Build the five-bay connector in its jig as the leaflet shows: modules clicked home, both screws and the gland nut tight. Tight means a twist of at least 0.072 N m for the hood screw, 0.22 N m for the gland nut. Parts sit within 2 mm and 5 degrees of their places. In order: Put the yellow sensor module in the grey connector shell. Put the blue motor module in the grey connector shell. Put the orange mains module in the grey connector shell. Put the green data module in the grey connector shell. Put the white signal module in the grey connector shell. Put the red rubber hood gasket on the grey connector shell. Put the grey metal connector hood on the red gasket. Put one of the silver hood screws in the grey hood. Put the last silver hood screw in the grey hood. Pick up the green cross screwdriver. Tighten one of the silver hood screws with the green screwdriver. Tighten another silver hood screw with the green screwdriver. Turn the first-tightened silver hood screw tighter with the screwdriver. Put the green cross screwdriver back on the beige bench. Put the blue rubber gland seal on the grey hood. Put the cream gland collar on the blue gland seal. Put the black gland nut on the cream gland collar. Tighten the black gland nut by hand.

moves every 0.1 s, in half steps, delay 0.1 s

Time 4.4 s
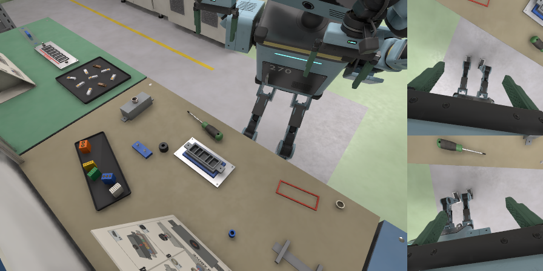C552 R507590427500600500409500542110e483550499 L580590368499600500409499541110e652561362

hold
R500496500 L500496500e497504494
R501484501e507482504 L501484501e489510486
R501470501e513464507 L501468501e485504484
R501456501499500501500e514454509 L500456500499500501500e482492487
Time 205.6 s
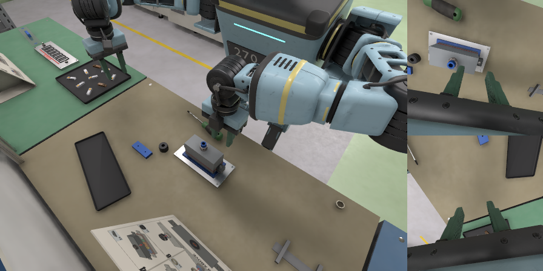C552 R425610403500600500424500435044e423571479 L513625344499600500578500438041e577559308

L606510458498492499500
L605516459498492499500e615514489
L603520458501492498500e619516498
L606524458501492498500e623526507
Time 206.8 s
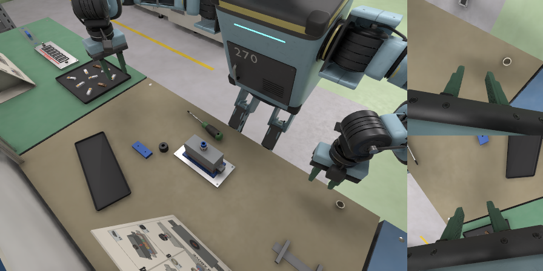C552 R425610403500600500424500435044e423571479 L581641318500600500588501453041e655577322

L587546465498494499500
L566552474498496499500e540516551
L541552482500496500500e519512527
L518542492e504506509
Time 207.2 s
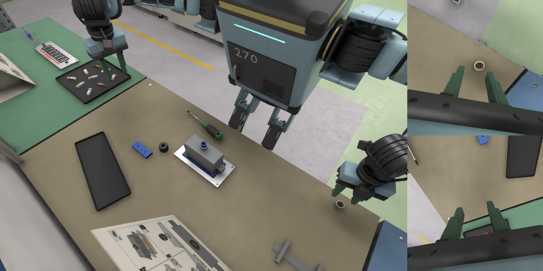C552 R425610403500600500424500435044e423571479 L598652312500600500590500456041e669582337

L506528497e497500498
L500514500e496500495
hold
hold
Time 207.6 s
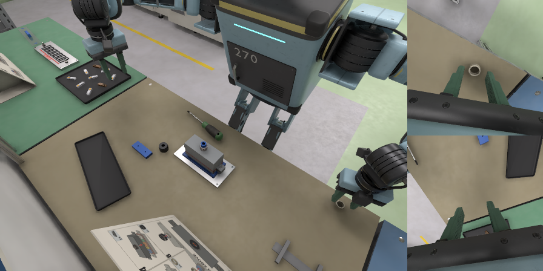C552 R425610403500600500424500435044e423571479 L599658312500600500590500457041e669582338

hold
L500510500
L499520497
L499522497
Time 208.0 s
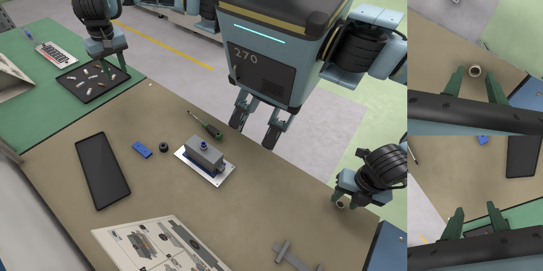C552 R425610403500600500424500435044e423571479 L599659312500600500590500457041e669582338

L498520499498500499500
hold
L500504500500500500460
hold
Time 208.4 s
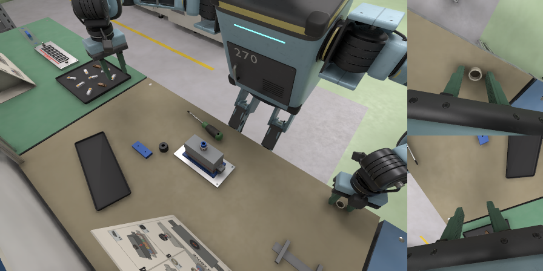C552 R425610403500600500424500435044e423571479 L599662312500600500590499457041e668582336

hold
hold
L500498500
L500486500
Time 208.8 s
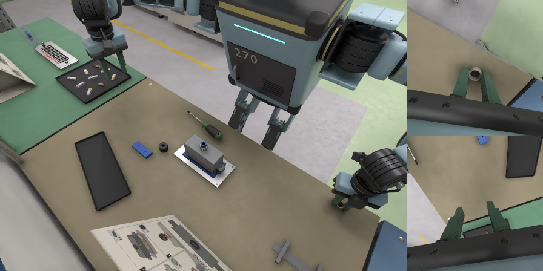C552 R425610403500600500424500435044e423571479 L599662311500600500590500457023e668582336

L500472500
L499450502
L493434505
L472432512500502500500
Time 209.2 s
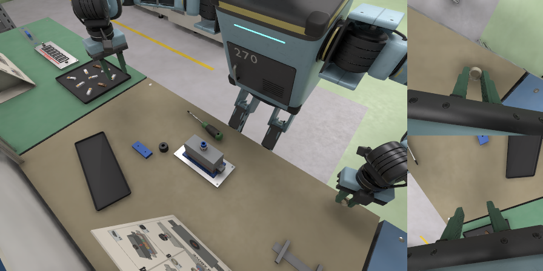C552 R425610403500600500424500435044e423571479 L599654312500600500590500457023e669582338

L448440521501504498500
L423452529501506498500
L405460535500508500500
L398466540500508500500e408466416
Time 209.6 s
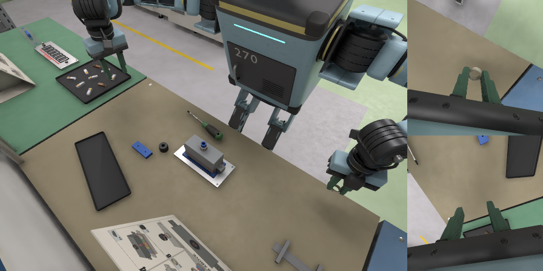C552 R425610403500600500424500435044e423571479 L586642316501600500589499454023e664580330

L396468543502508501500e393456421
L394472542500508500500e382456429
L394478542500508500500e373466440
L391480543502508501500e375468452
